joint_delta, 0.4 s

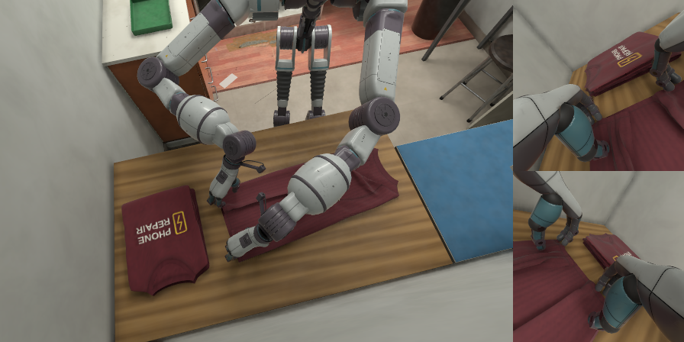R joints 76 56 -59 115 -149 97 -88, 703 -328 845, 0 1 -100, 72 -69 0, 48, tips 21 24 153, 30 92 155, 5 92 154. L joints 99 -2 -75 47 76 -53 -17, 888 -256 843, -1 1 -100, -49 87 1, 48, tips 21 -24 154, 30 -92 155, 6 -92 154. Torso joints 431. Base. Camera 1017 -164 1801, -40 -6 -92, -3 100 -5

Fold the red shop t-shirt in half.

R488487495484486507531501i500500500m500500500 L504489469461564519430501t500500500i500500500m500499500 B500500500
